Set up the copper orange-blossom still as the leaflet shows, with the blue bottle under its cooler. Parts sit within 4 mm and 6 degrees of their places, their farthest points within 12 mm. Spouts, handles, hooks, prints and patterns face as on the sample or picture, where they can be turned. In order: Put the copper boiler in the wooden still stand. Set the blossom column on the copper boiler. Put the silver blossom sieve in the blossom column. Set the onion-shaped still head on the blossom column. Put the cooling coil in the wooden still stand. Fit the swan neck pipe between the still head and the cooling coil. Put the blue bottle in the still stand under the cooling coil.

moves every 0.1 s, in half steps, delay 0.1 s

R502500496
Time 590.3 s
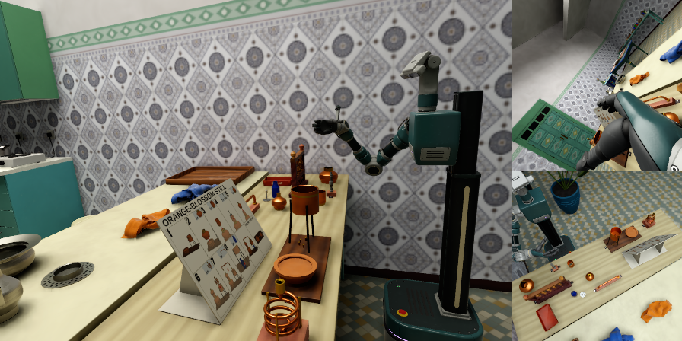C512 R586523602494485401400498507096t515488623i521606624m504606625r487607622l472604602e667593661

hold
Ri501500500r500489501l500498501
R502498498i502500500m501500500r500458494l502476507
Rm502500500r502436467l506446496
Rm502500500r503447447l507438468
Ri501500500r502475452l504460454
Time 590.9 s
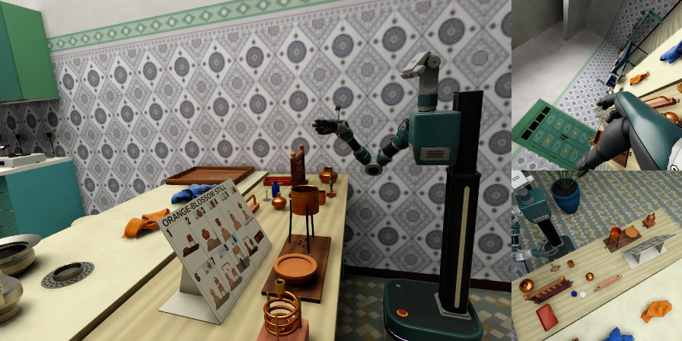C512 R586523602494485401400498507096t515488623i523605624m505606625r488565615l474579609e667593661

Rl502486464
Rr500500493
Ri500498501r500500497l501501493
R514500503504502500500t500506501i500491501m500494500
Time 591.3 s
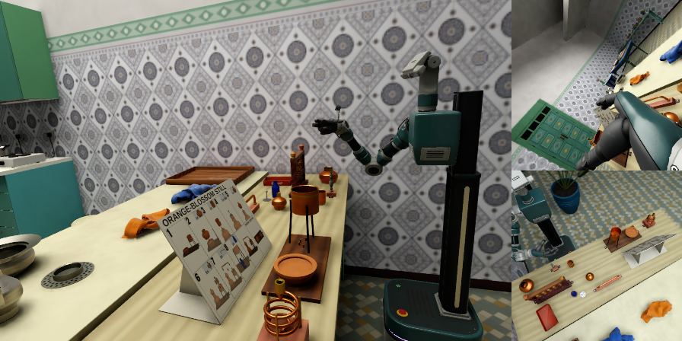C512 R586523602494485401400498507096t515488623i524605624m506606625r490540568l478538564e667593661

R533502513508504497500t500511501i500486501m500488500
R559504530516506494500t500511501i500488500m500488500l500500499
R579506545521508492500t500512500i500497499m500488500
R590508555525512489500t500506500i500497500m500495500
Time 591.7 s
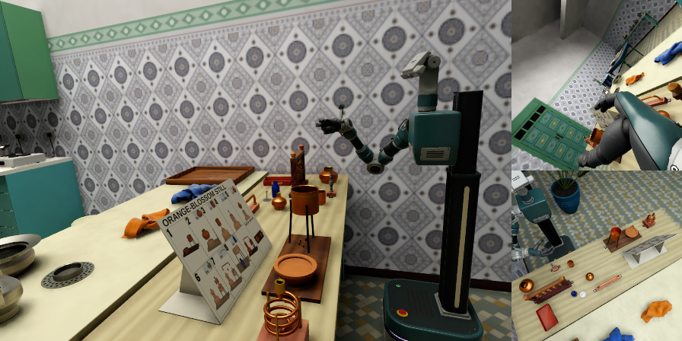C512 R592524605491490401400500509082t515497624i524592626m506596625r490540566l479539560e674592666

R590508559527512489500t500502500i500499500m501500500
R584516562529512489500t500509501i500493501m500496500r500500499l501500499
R577526565531512489500t500502500i500499500m500499500r500500501l501500500e601474524
R569536568531512489500t500509500i500497500m500496500r500500499l501500499
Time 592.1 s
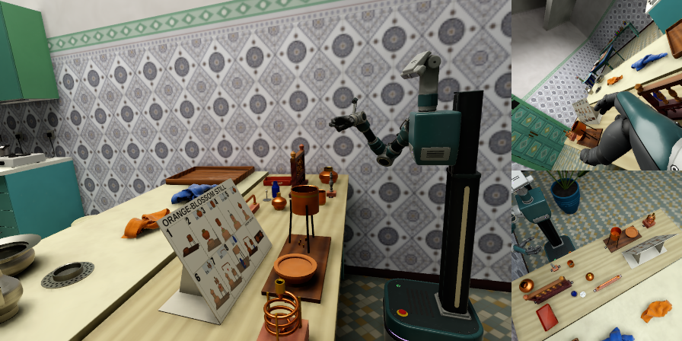C512 R613528621480514403402505521068t515506625i523588626m506590625r490540565l479539559e701583679

R559546571531512489500t500497500i500502500m500499500r500500501l500500501
R548552576531512487500t500497500i500501500m500499500
R538556581531512487500m500501500
R528556584531512489500
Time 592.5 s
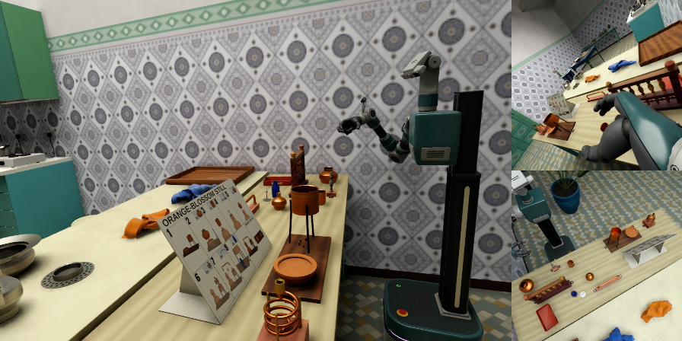C512 R623537634474534409405508530067t515507625i524589626m506588625r490540566l479539560e713582678

R518556585531512489500
R506556586531514487500
R498556587531514487500
R490558585529512489500
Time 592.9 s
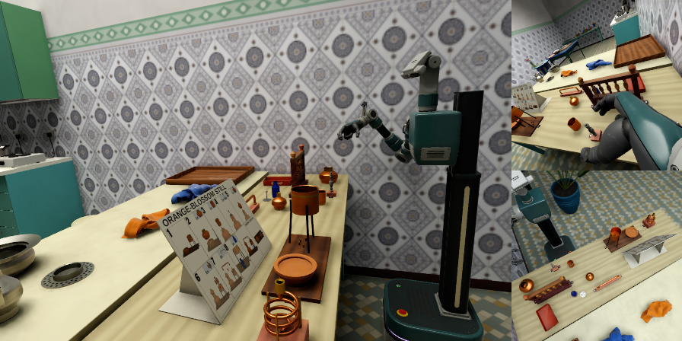C512 R627551656470557424410508542069t515505625i524589626m506589625r490540566l479539560e722581676

R482560582527512489500
R475564575525512489500
R471568571525512491500
R466570568523510492500
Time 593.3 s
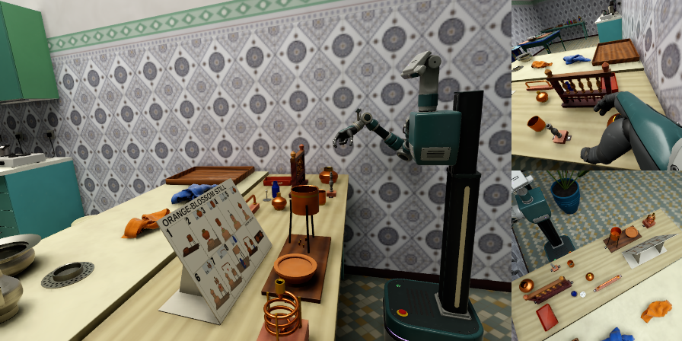C512 R624563672469571437414507550069t515505625i524589626m506589625r490540566l479539560e724579677

R464568568521510492500
R460566566522510494500
R458564562522510494500
R463552552518508494500
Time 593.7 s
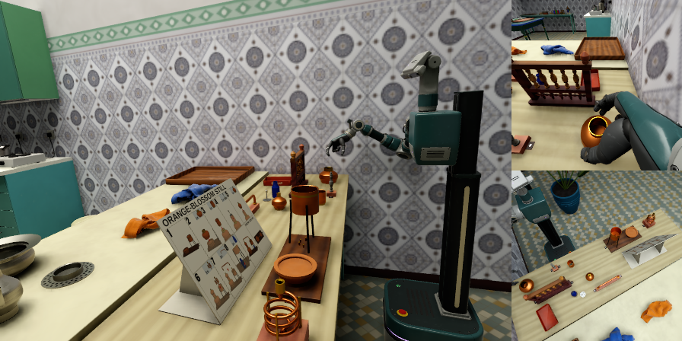C512 R617579688471582451417504556069t515505625i524589626m506589625r490540566l479539560e722577678

R471536537514506497500
R482520520508504499500
hold
R500500498
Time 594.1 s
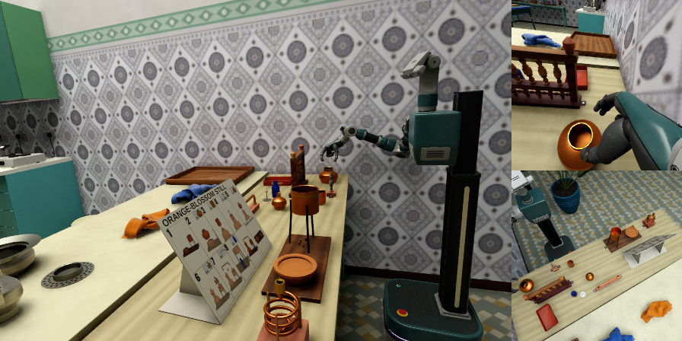C512 R610588697472588461420501560069t515505625i524589626m506589625r490540566l479539560e718576680

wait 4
R500498496
hold
R502496496
hold
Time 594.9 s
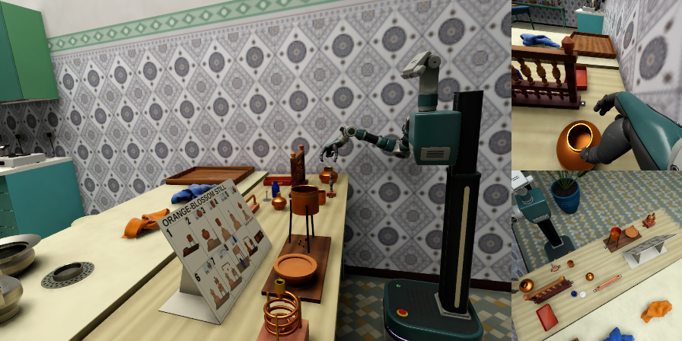C512 R610588697471587461420501560069t515505625i524589626m506589625r490540566l479539560e718576680

hold
R499516490
R496534482
R494548477
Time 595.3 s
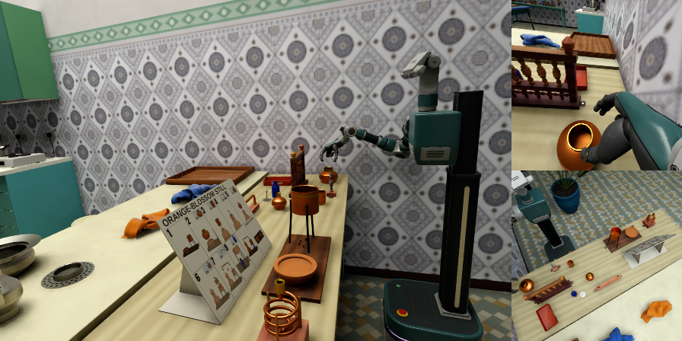C512 R610589696471587461420501560069t515505625i524589626m506589625r490540566l479539560e718577680

R489550475
R490546477
R490534481
R495518488
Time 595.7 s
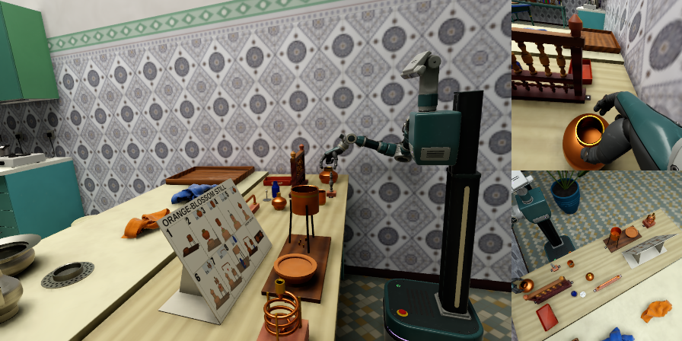C512 R608600692471587461420501560069t515505625i524589626m506589625r490540566l479539560e718582676

hold
hold
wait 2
Rt500504500i500496500m500495500
hold
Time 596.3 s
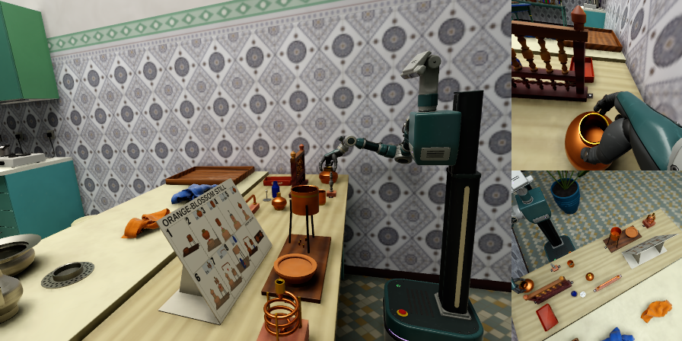C512 R607602691471587461420501560068t515505625i524588626m506589625r490540566l479539560e718583676

Ri500496500m500495500
Rt500504500i500496500m500500499
Ri500496500m500501500
Rt500499500i500496500m500501500
Ri500495500
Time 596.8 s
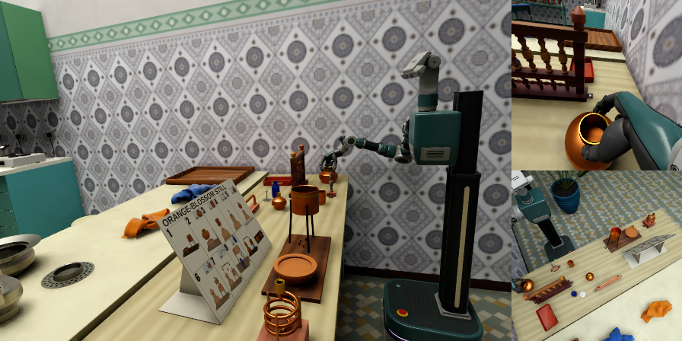C512 R607602691471588461420501560060t515509625i523583626m506586625r490540566l479539560e718583676

Ri500495500
Ri500495500
Ri500495500
Ri500495500
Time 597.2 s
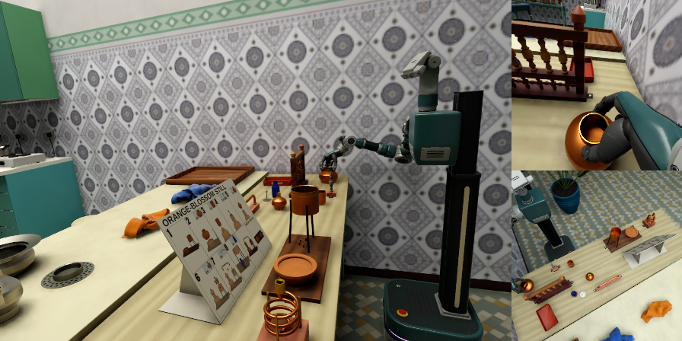C512 R607602691471588461420501560059t515508625i523577626m506587625r490540566l479539560e718583676

Rt500501500i500499500m500499500
Rt500513499i500495499m500494499r500500498l500500498
Rt501525497i499489497m500488498r500500497
Rt502532494i499484496m500485497l501500497
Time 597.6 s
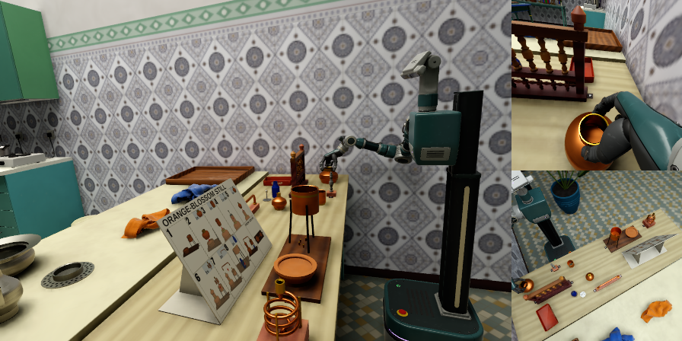C512 R607602691471587461420501560056t515508625i524575626m506585625r490540566l478539560e718583676

Rr500500497l501501497
R500488498t503533493i498482496m499483497r500500497
R498470496l501501498
R488446483t504531494i498481496m498487498r500500497l500500498
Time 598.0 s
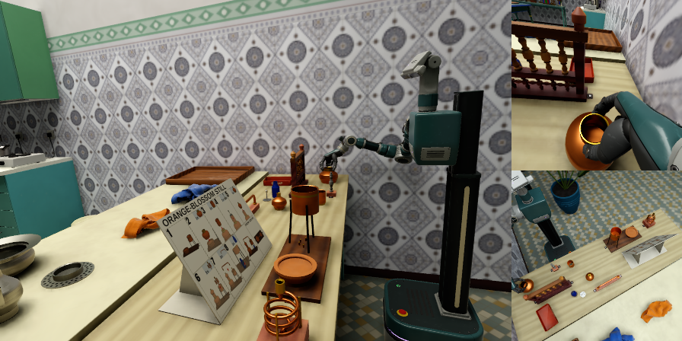C512 R607601691471588461420501560051t514512624i524574625m507581624r490540562l479540556e718583676

R477424466t506530494i498479495m499492499l500500498
R465410451
R460406446r500501497l500501498
R458406444498500500500
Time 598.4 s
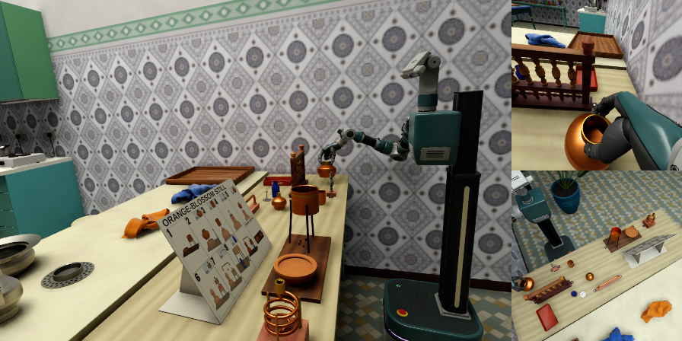C512 R602588685471588461420501560048t513513624i524574626m506577624r490540559l479540554e712579680

R458406442
R456406442t506531493r500501499l500501498
R456406442
R456406442
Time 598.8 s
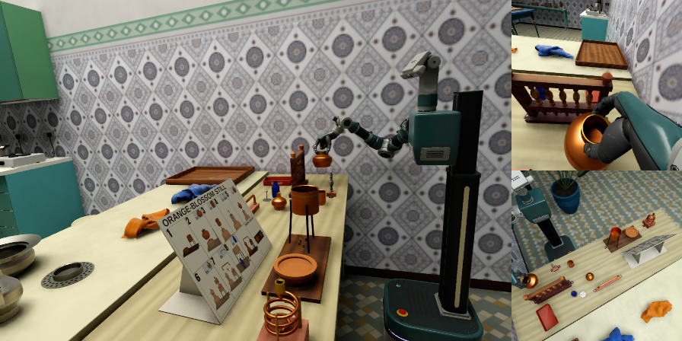C512 R593569673472587460420501560047t514513624i524574626m506577625r490541557l478541552e695574684

R458404442500502500500i497479494r500501499
R458406442
R458408444500500502500
R465420451
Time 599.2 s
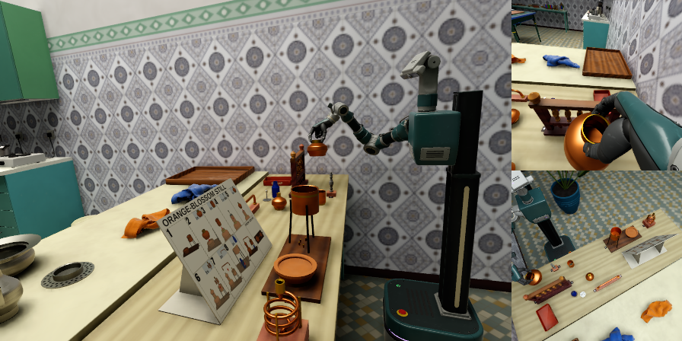C512 R583550661471587460421502561047t515513624i523574626m506577625r490542556l478542551e673566683

R474438462
R486462477
R495482490
hold
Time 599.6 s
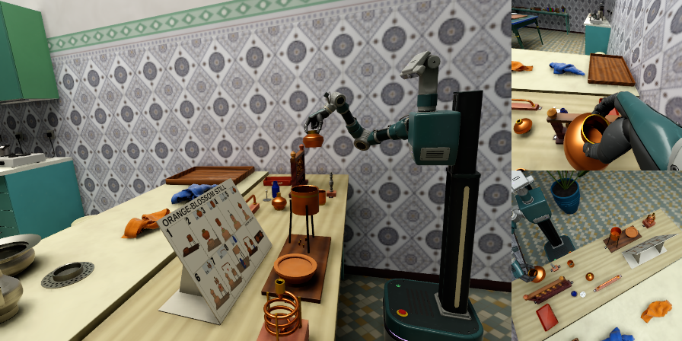C512 R577537653471587460421501561047t515513624i523574626m506577625r490542556l478542551e659558680

hold
hold
hold
B499503500
B498509500
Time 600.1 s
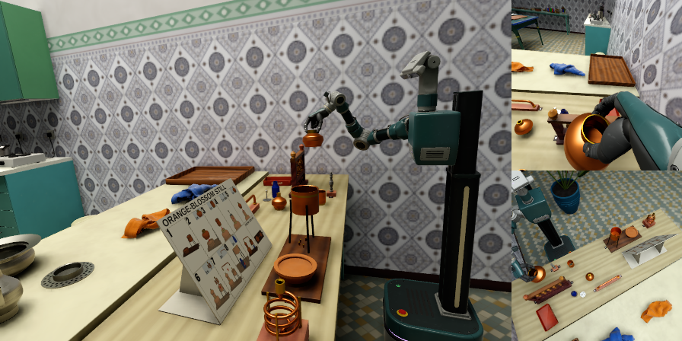C512 R577537653471587460421501561047t515513624i523574626m506577625r490542556l478542551e659558680

B497516500
R501494492502500500500 B495522500
B494528500
B493534500
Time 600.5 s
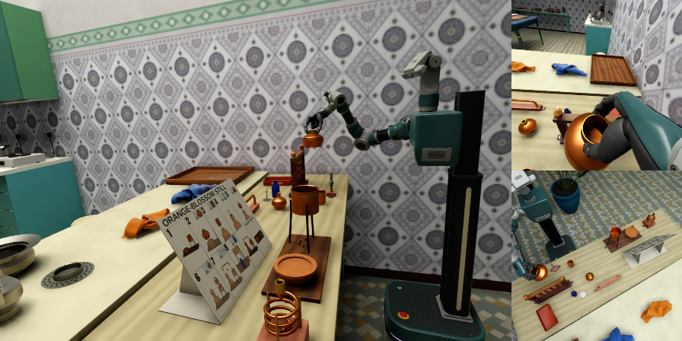C512 R576537648471587460421501561047t515513624i523574626m506577625r490542556l478542551e658558674

B492539500
B490544500
B489549500
B488554500
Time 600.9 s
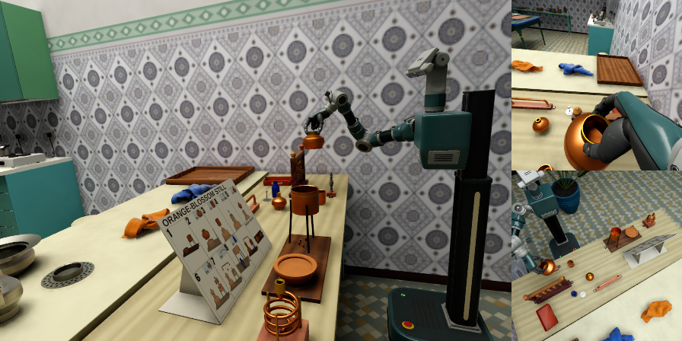C512 R573537631471587461421501561047t515513624i523574626m506577625r490542556l478542551e655558658

B487558500
B486562500
B486565500
B486567500
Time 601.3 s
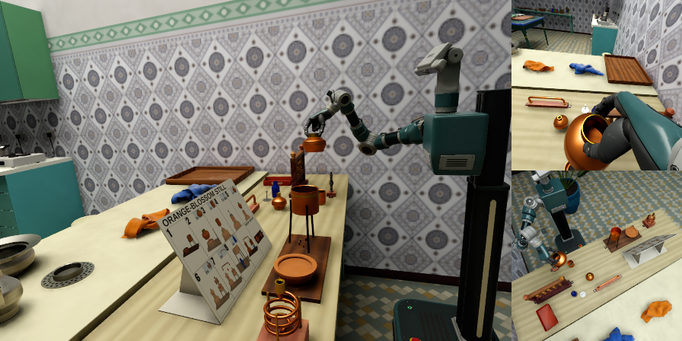C512 R569537607471587461421501561047t515513624i523574626m506577625r490542556l478542551e652558633

B485569500
B485571500
B484573500
B484573500
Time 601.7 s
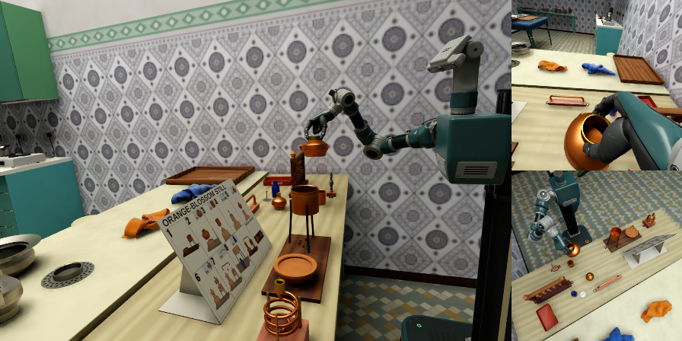C512 R564537573471587461421501561047t515513624i523574626m506577625r490542556l478542551e645558596

B484573500
B484573500
B484572500
B485570500
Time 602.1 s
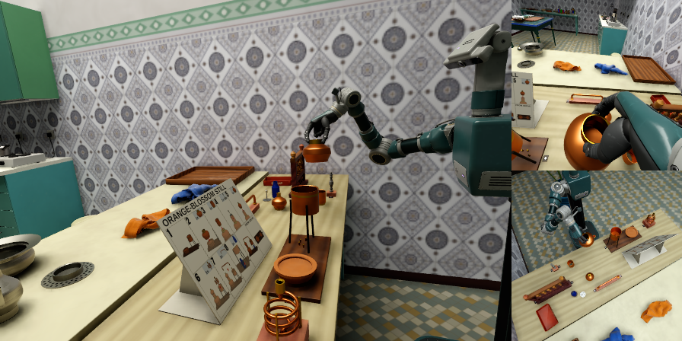C512 R559537546471587461421501561047t515513624i523574626m506577625r490542556l478542551e641558572

B485567500
B486564500
B487561500
B488558500
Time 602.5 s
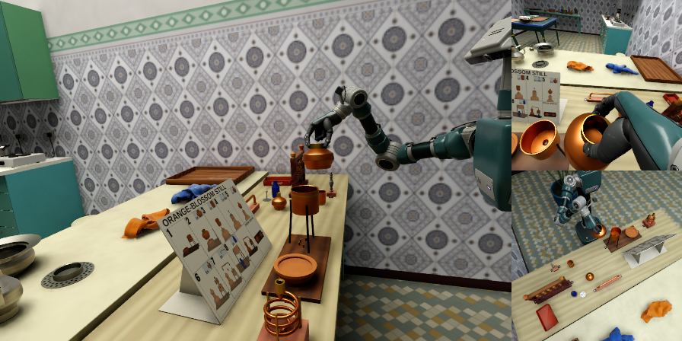C512 R554537513471587461421501561047t515513624i523574626m506577625r490542556l478542551e636558536

B488554500
B489549500
B490544500
B492539500
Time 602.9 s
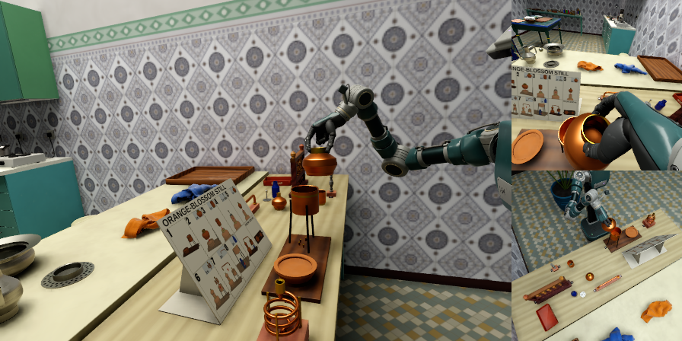C512 R550537492471587461421501561047t515513624i523574626m506577625r490542556l478542551e633558519

B493534500
B494528500
B495522500
B497515500
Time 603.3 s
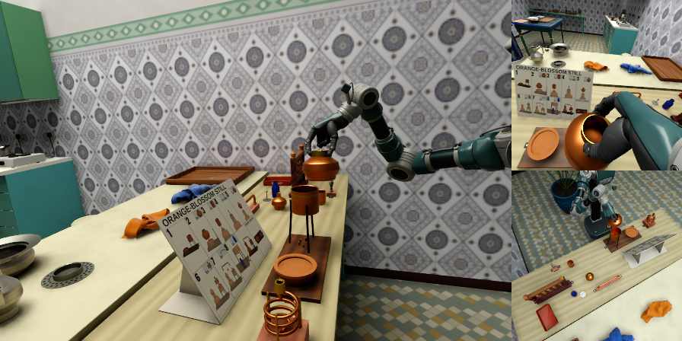C512 R547537476471587461421501561047t515513624i523574626m506577625r490542556l478542551e630558502

B498509500
hold
hold
hold
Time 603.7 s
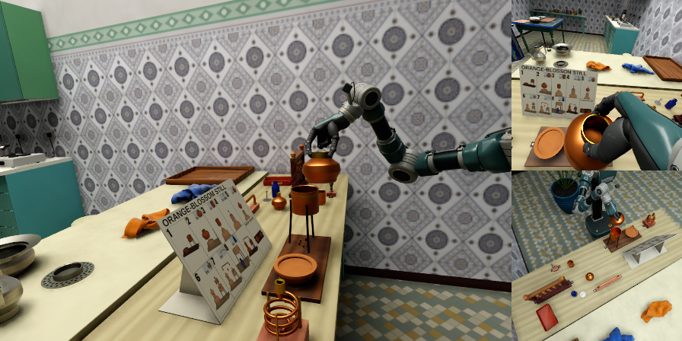C512 R547537473471587461421501561047t515513624i523574626m506577625r490542556l478542551e630558500

hold
R501496494
hold
hold
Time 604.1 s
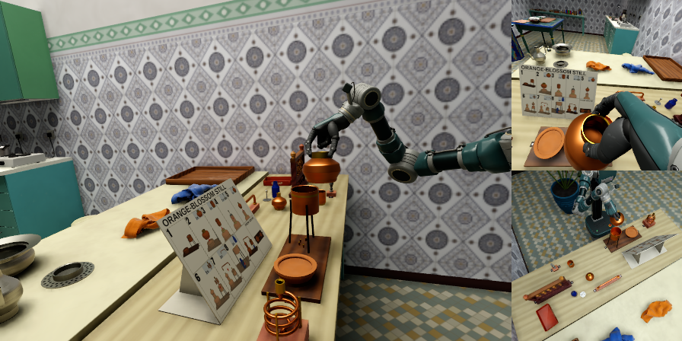C512 R547537473471587461421501561047t515513624i523574626m506577625r490542556l478542551e629558500

hold
R498504480502500500500
R494514458
R484528435504500500500
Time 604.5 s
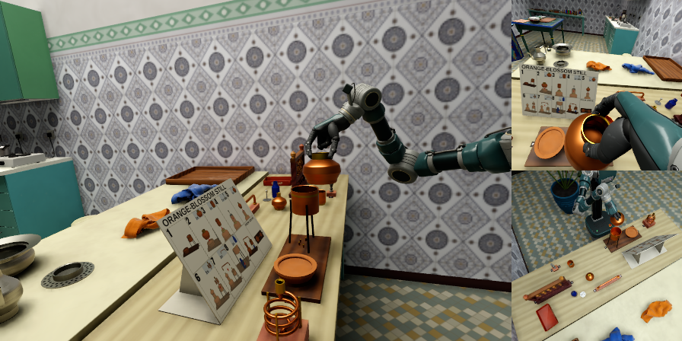C512 R547538471471588462421500561047t515513624i523574626m506577625r490542556l478542551e629558499

R476538424506500497500
R468548423506500497500
R465554427506500499500
R462564437506500499500
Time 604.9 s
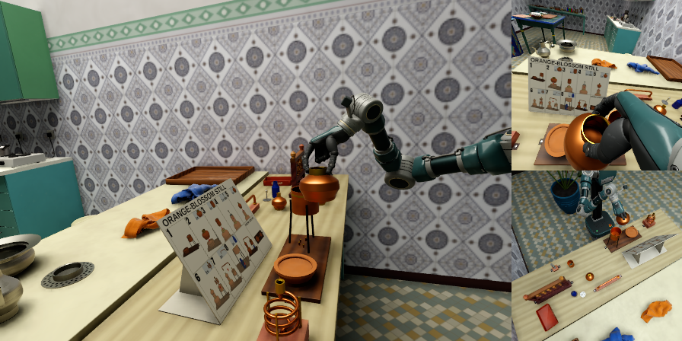C512 R541548456472589465421499561047t515513624i523574626m506577625r490542556l478542551e623562494

R460568446506500499500
R457574452
R453574456504500500500
R450574461506500497500
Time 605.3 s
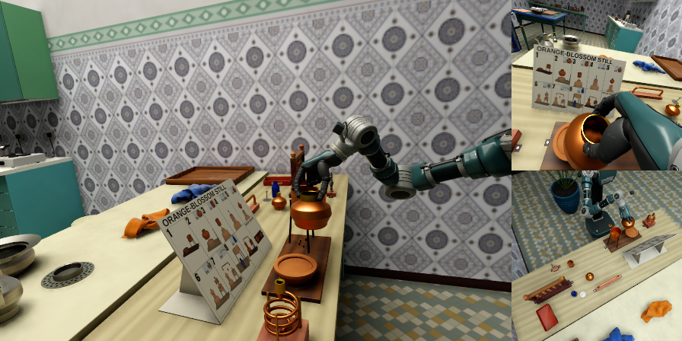C512 R531563445473591468421498561047t515513624i523574626m506577625r490542556l478542551e618569487

R448570465
R451564469504502500500e483516472
R457556476
R473542487502500502500
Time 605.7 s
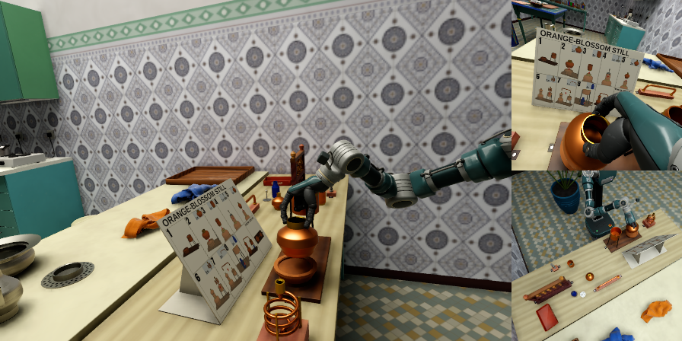C512 R520579438474592471421497561047t515513624i523574626m506577625r490542556l478542551e614574480

R489530493
R498514496
hold
R502496498
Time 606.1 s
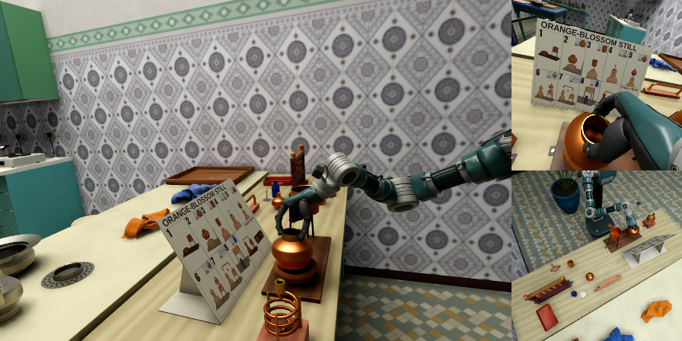C512 R518585437474592472421496561047t515513624i523574626m506577625r490542556l478542551e614577477

hold
hold
hold
R502496500
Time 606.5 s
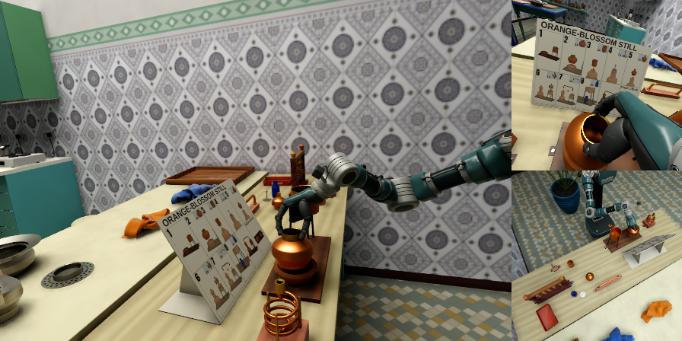C512 R518585437473592472421496561047t515513624i523574626m506577625r490542556l478542551e614577477

Rt503530493i499479494r499501500
hold
hold
R506506497504500500500
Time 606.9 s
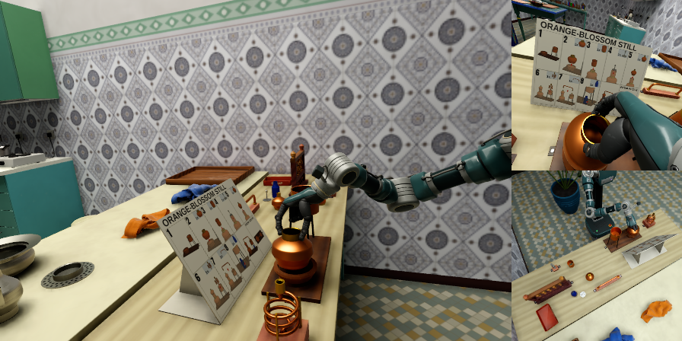C512 R518585438473592472421496561047t514513624i524574626m506577625r490543556l478542551e614577477

R510516495508500497500
R508520495
R504514496
R502508498t506530493
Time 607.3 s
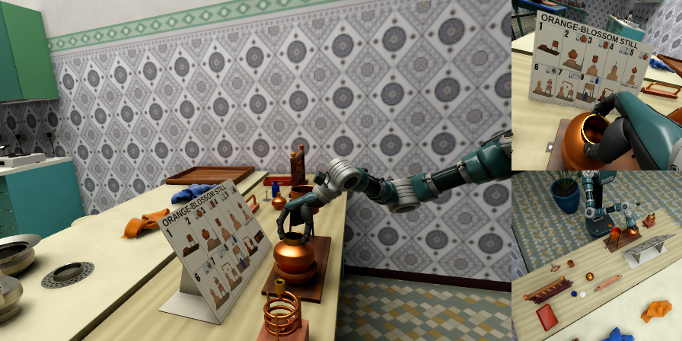C512 R519589437475593475421495561047t514513624i525574626m506577625r490543556l478542551e615578477

hold
hold
hold
Rt502516498i498489498m500497499
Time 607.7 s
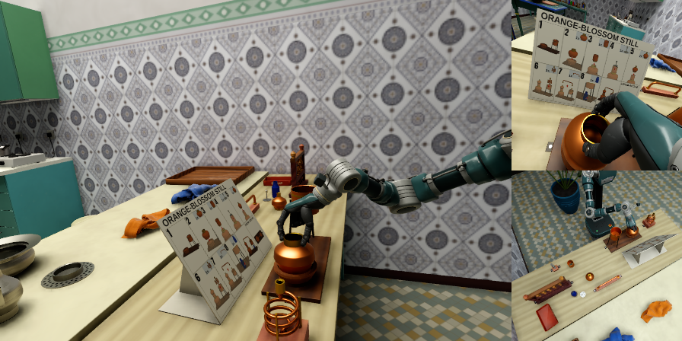C512 R519589437475593475421495561047t516513624i525574626m506577625r490543556l478542551e615578477

Rt499500500i500500501m500500501
Rt499499500i500501500m500501500
R502496498t500499500i500501500m500502500
R504486500t500499500i500502500m500502500
R506472503500502500500t500498500i500502500m500503500
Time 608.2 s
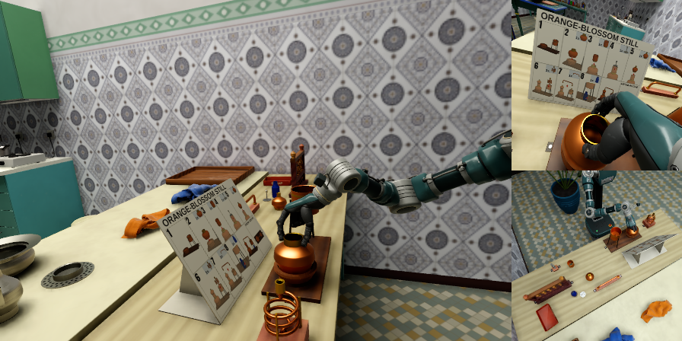C512 R519589437475593475421495561051t515511624i525576626m506578625r490543556l478542551e615578477

R512456517500506502500t500493500i500511499m500508500r500499504l500499503
R517442534500510502500t500492500i499512499m500510500
R526432556500516502500t500495500i499509499m500507500r500498507l501498506e509470533
R531424567498518504500t500499500l501499503
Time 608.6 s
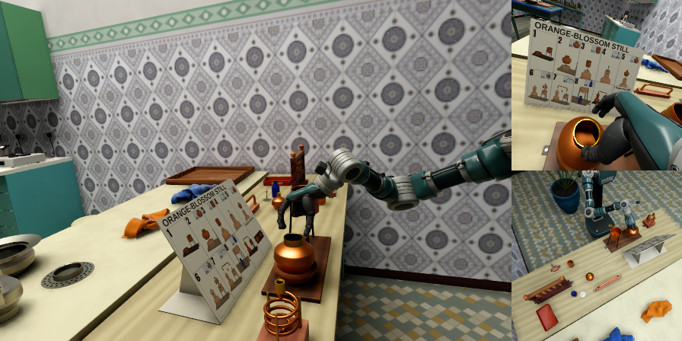C512 R521581442473593476423494564065t515506624i525585625m506586625r490542559l478541553e615575479

R535422573498520504500r500501503
R536426575498522504500t500501500r500500502l500500502
R536438581498524504500r500500502
R539450589498526504500
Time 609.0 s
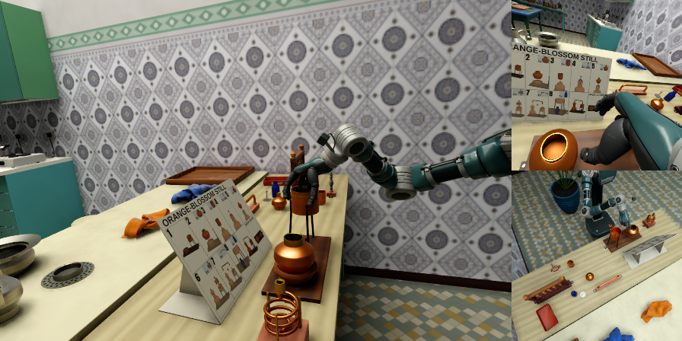C512 R528563460465592479436493576069t515504624i524588625m506589625r490541564l478540557e620568489

R542468596498528504500l500500501e544486540
R544484598499528506500r500499501l501500501e554492541
R544494600499528506500
R544498600499528506500
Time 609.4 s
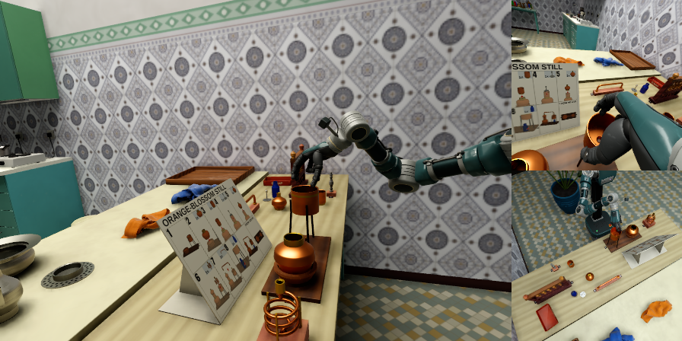C512 R537557481458590486453492588069t515505624i524588625m506589625r490540565l478540558e630566497

R544502600499530506500l500499501
R544506600498530504500
R544516598498528504500e561500524
R544528596499528506500e566504522
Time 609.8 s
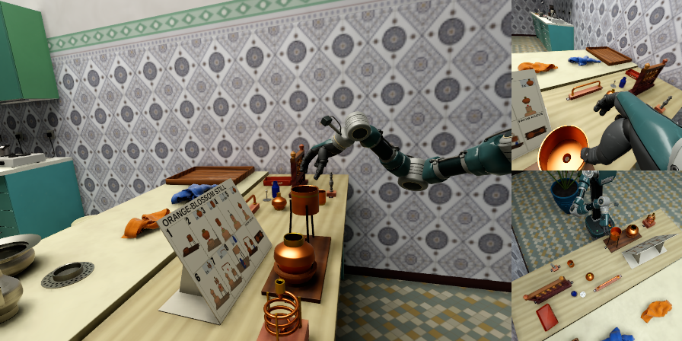C512 R545558501453588493470492595069t515505624i524588625m506589625r490540566l478539559e639567501

R541536594501528506500e564508516
R541540592500526504500e557510510
R539542593498526504500e555508509
R541542592499528506500e551506507
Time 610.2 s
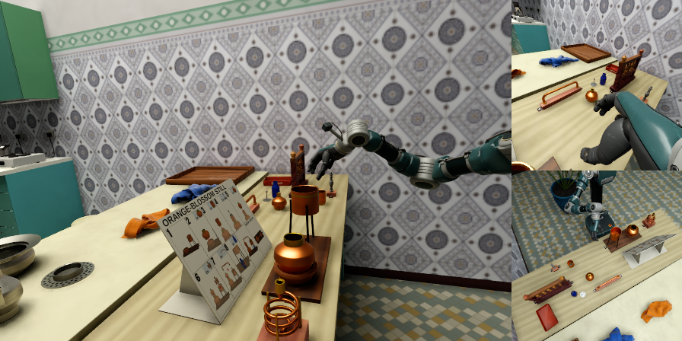C512 R555566524449586503492492599069t515505624i524588625m506589625r490540566l478539559e655568505

R541542592499528506500e545506504
R541542592499526506500e536504502
R539542593498526504500e530502501
R539542591498528504500e522504500
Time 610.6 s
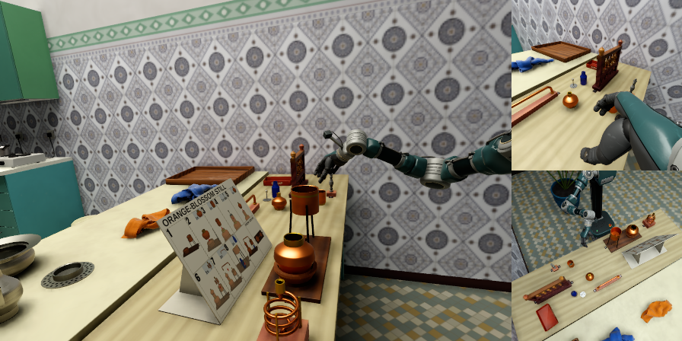C512 R562574543447584511510494599069t515505624i524588625m506589625r490540566l478539559e662569506

R539540593499528506500e514504499
R541542592499528506500e510506499
R541542592500526504500e502506498
R539540591500526504500e492506497
